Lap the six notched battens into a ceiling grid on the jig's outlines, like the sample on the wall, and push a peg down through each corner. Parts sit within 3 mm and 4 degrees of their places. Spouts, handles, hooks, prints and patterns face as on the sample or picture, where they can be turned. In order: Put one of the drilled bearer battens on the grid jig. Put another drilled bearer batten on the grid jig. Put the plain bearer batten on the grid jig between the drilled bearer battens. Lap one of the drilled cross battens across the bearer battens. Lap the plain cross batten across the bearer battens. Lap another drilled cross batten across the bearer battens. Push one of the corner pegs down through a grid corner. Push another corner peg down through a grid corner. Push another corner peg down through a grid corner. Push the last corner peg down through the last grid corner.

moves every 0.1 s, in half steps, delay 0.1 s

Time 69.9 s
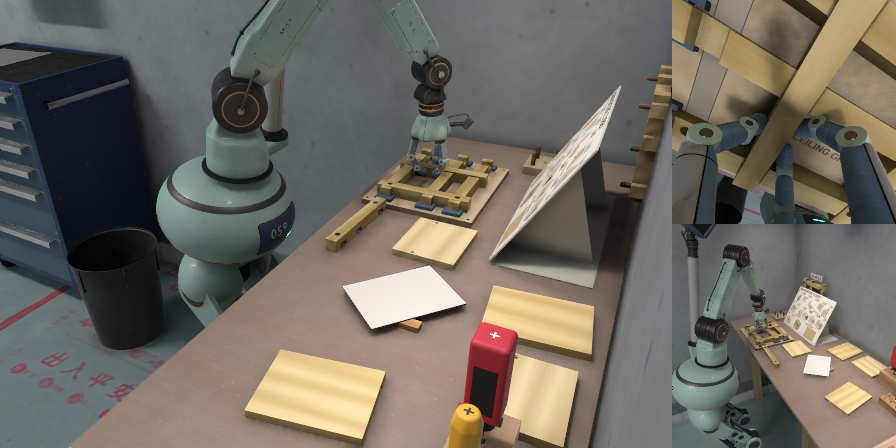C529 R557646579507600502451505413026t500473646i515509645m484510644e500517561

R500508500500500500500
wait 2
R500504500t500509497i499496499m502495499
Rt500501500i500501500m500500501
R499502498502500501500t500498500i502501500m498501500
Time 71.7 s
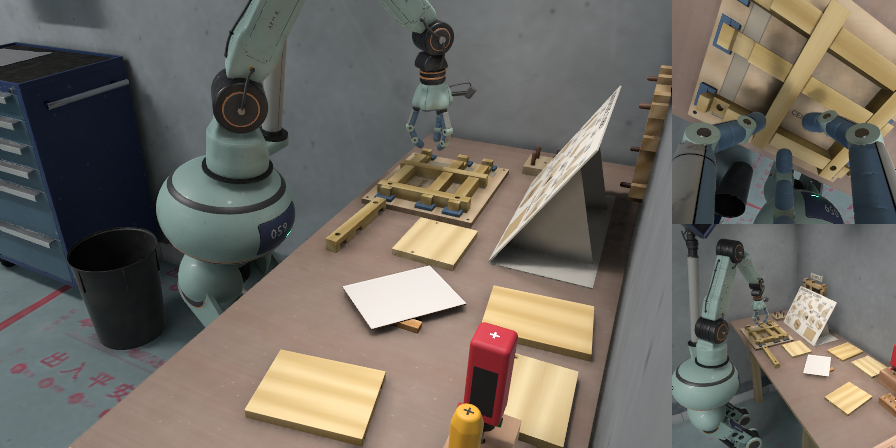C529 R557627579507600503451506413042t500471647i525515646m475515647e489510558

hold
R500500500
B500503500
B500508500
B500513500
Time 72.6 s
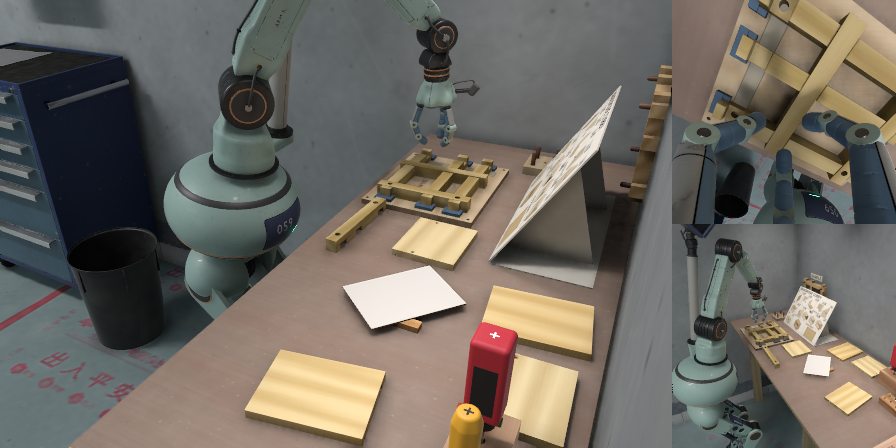C529 R561627588507600503451506413042t500471647i525515646m475515647e494510568

B499533501
B499534501
B499535500
B499536500
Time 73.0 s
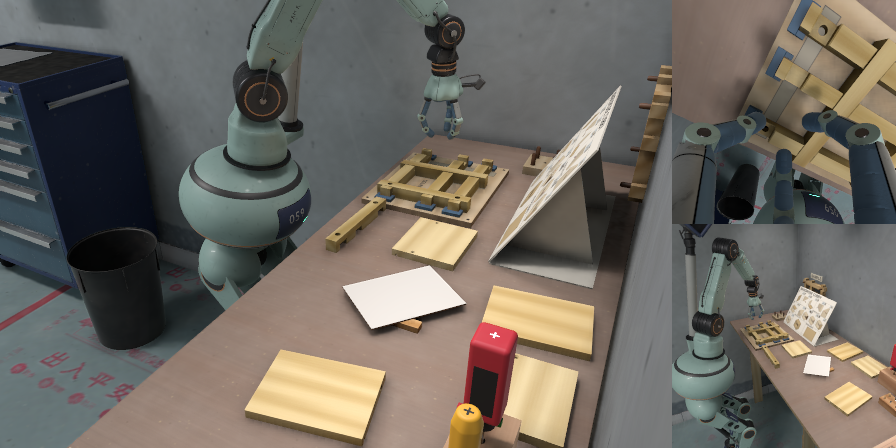C529 R568627601507600503451506413042t500471647i525515646m475515647e501510581

B498535500
B498534500
B499532500
B499529500
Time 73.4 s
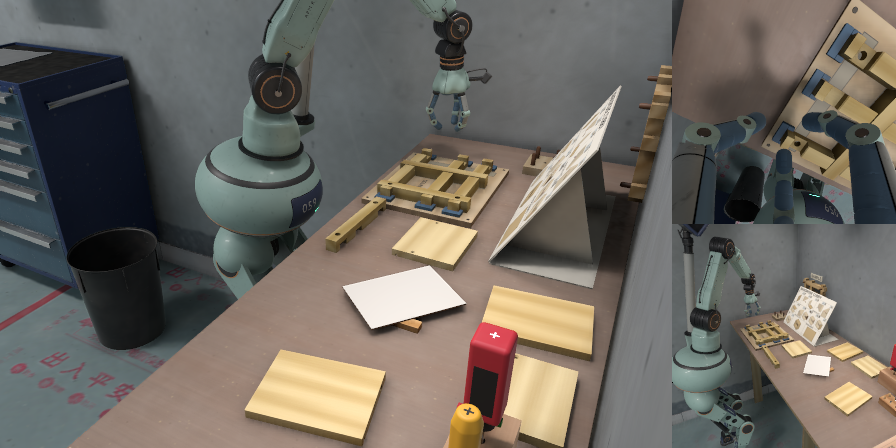C529 R575627615507600503451506413042t500471647i525515646m475515647e508510595

B499525500
B500520500
B500516500
B500511500
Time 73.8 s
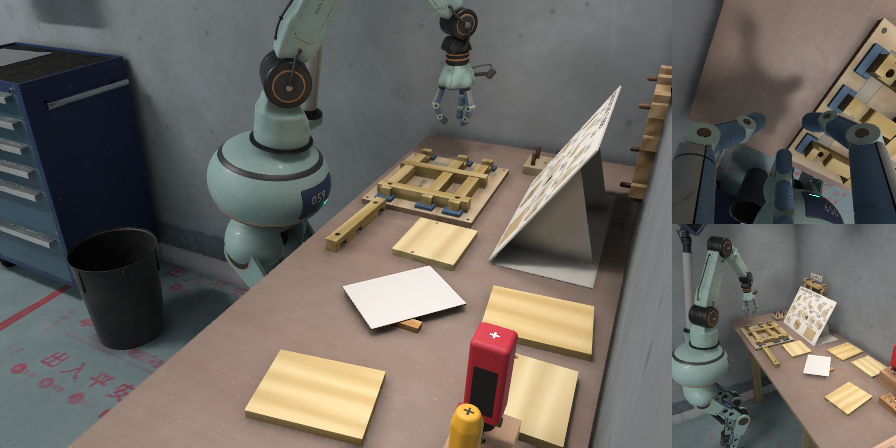C529 R580627624507600503451505413042t500471647i525515646m475515647e512510603

B500506500
hold
hold
hold
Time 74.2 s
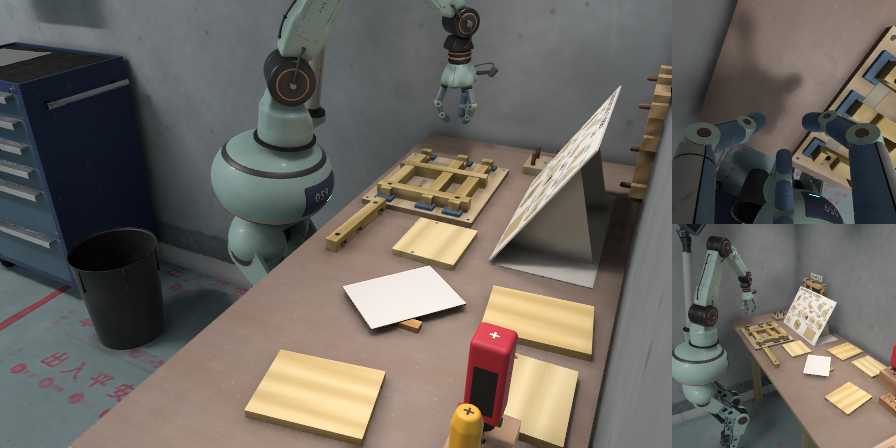C529 R581627626507600503451506413042t500471647i525515646m475515647e513510605

hold
hold
R490500486500494500500t500494500i505503501m495503500
R478502469500486500500
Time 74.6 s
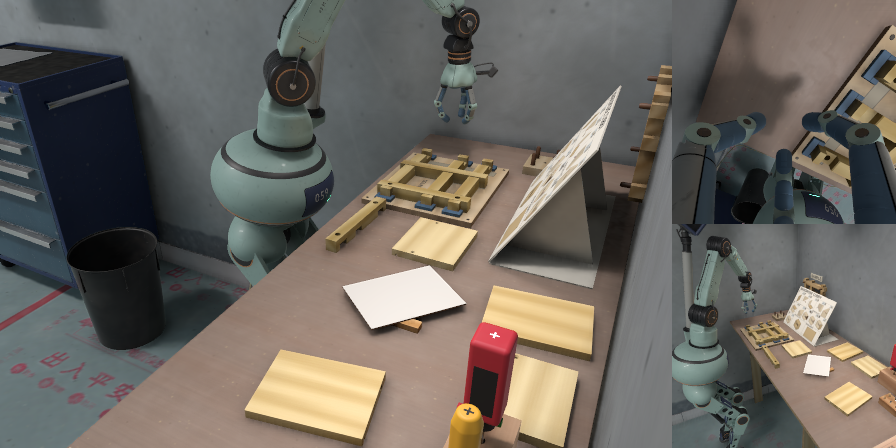C529 R581627626507600503452506413043t500471647i525515646m474515647e512510604

R467502451500478500500
R459502439499474502500i502501500
R454504430499470502500
R451504425499466502500
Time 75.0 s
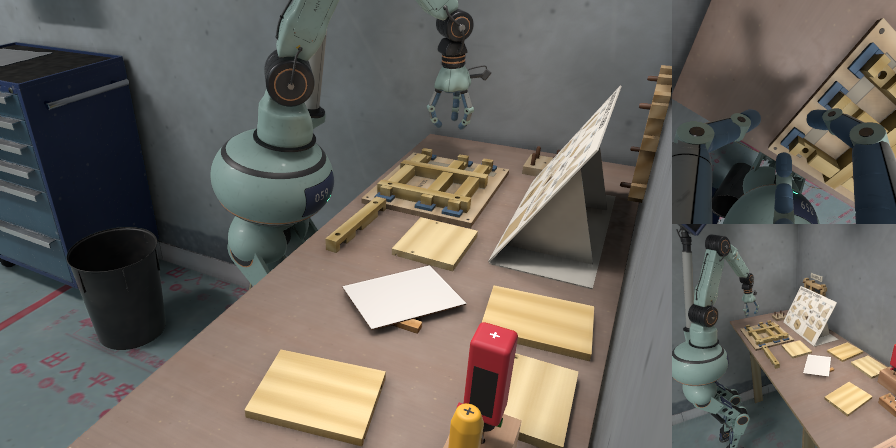C529 R573628614505600503468505405054t500465647i530517647m470517647e506507599

R447504420499464502500
R445504420498464501500
R448504421498464501500
R448504421499464502500
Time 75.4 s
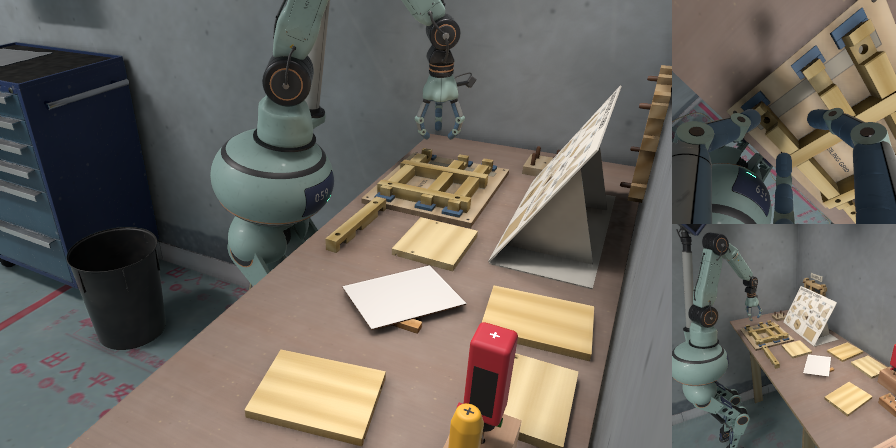C529 R561629597504600504494504400054t500465647i530518647m470517647e498504595

R447506420497464503500
R447506420496464501500
R448504421498464501500
R446504422496464501500
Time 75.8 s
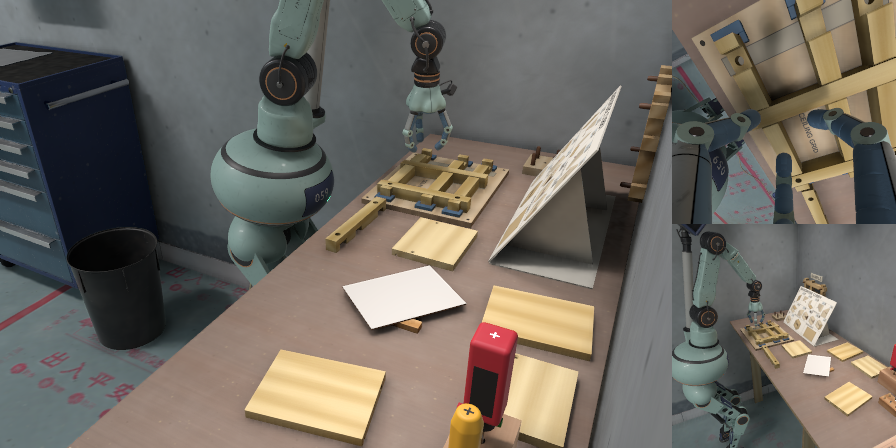C529 R549630579502600504521504402054t500465647i530518647m470518647e492503592

R448504421496464501500
R447504420497464503500
R447506420497464503500
R450506421496464501500
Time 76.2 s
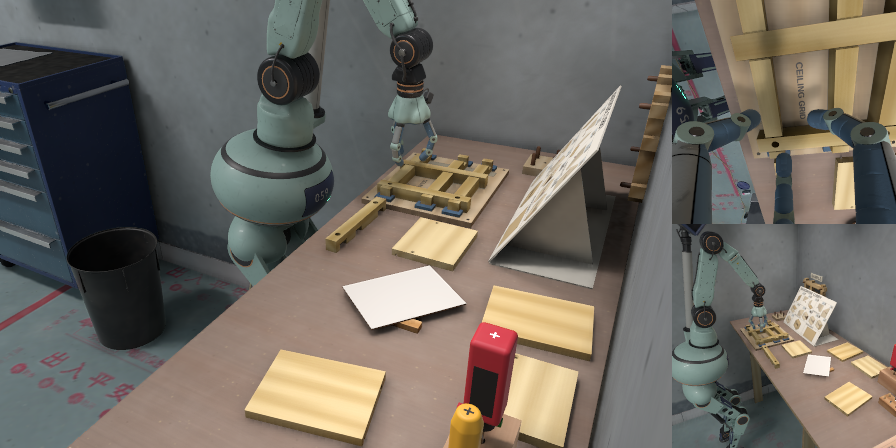C529 R537631562501600503547502412054t500465647i530518647m470518647e490502590

R449506419496464501500
R448506421496464501500
R447508420498464501500
R450512421498464501500
